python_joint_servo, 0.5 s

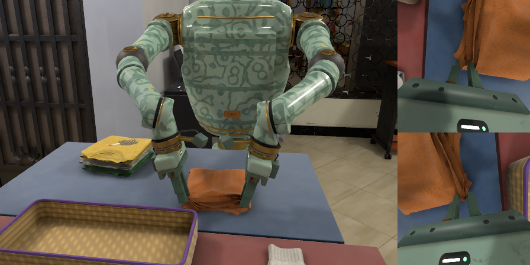R joints 84 13 -93 46 -106 80 -81, 621 -90 32, 0 26 -97, 100 -1 -1, 19. L joints 84 8 -93 44 -107 80 -80, 617 56 30, -1 -25 -97, -100 1 1, 19. Torso joints 291. Base. Camera 1334 49 437, -94 -13 -32, -14 99 0
right.servo_j([1.469, 0.219, -1.619, 0.811, -1.847, 1.393, -1.418])
right.gripper.move(0.019)
left.servo_j([1.463, 0.133, -1.615, 0.763, -1.875, 1.397, -1.392])
left.gripper.move(0.019)
torso.move(0.291)
base.move(0.000, 0.000, 0.000)

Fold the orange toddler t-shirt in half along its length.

right.servo_j([1.460, 0.258, -1.605, 0.897, -1.919, 1.235, -1.312])
left.servo_j([1.456, 0.174, -1.606, 0.854, -1.946, 1.244, -1.283])
